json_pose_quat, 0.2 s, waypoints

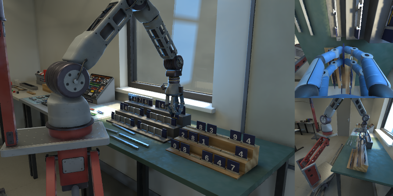R 412 -515 162, -7 -3 -100, 43 -90 0, 0, tips 18 -8 146, 18 7 146, -18 7 146, -18 -8 146. Base. Camera -746 -1 516, 93 -29 -22, -30 -95 0
{"arm": {"position": [0.412, -0.515, 0.162], "rotation": [0.007, 0.975, 0.221, -0.036], "gripper": 0.000, "thumb": [0.018, -0.008, 0.146], "index": [0.018, 0.007, 0.146], "middle": [-0.018, 0.007, 0.146], "ring": [-0.018, -0.008, 0.146]}, "base": [0.000, 0.000, 0.000]}

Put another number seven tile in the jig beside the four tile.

{"arm": {"position": [0.466, -0.497, 0.164], "rotation": [0.011, 0.974, 0.221, -0.040], "thumb": [0.018, 0.004, 0.141], "index": [0.018, -0.010, 0.139], "middle": [-0.018, -0.008, 0.138], "ring": [-0.018, 0.007, 0.139]}}
